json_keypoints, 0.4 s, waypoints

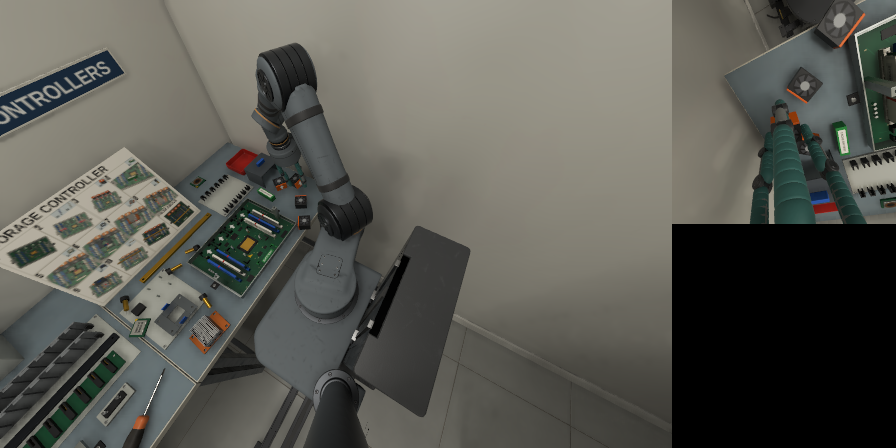R 398 -343 73, -6 -14 -99, -32 94 -11, 54. Base. Camera -28 110 752, 25 -44 -86, -87 -49 0
{"arm": {"points": [406.0, -326.2, 191.7, 410.1, -377.4, 77.2, 386.5, -308.2, 69.0]}, "base": [0.0, 0.0, 0.000]}

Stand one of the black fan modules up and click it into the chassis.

{"arm": {"points": [456.8, -267.7, 178.2, 424.3, -329.1, 74.9, 381.5, -278.3, 79.6]}, "base": [0.1, -0.3, 0.000]}
